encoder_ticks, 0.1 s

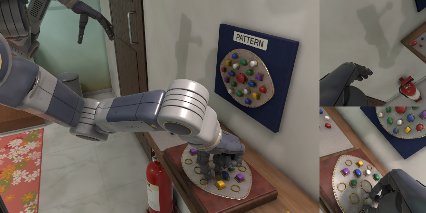R joints -33 45 76 108 -10 -102 -69, 472 -274 44, 0 0 -100, 94 34 0, 7, tips 15 31 124, 15 64 126, 6 43 73, -10 41 65, -22 40 58. L joints -89 -66 137 129 80 -107 21, 334 341 232, 0 0 -100, -100 0 0, 96, tips 15 12 123, 21 -106 124, 4 -106 125, -13 -107 122, -28 -104 102. Torso joints 569. Base. Camera 227 -611 424, 31 83 -47, 93 -37 -4
1673,2554,2914,3277,1936,887,1262,7,15,31,124,15,64,126,6,43,73,-10,41,65,-22,40,58,1037,1297,3605,3519,2958,831,2283,96,15,12,123,21,-106,124,4,-106,125,-13,-107,122,-28,-104,102,569,0,0,2048

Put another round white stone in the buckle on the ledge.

1677,2561,2905,3282,1928,877,1265,14,15,24,125,15,64,126,6,43,75,-10,40,66,-22,39,59,1037,1297,3605,3520,2958,831,2284,96,15,12,123,21,-106,124,4,-106,125,-13,-107,122,-28,-104,102,569,0,0,2048
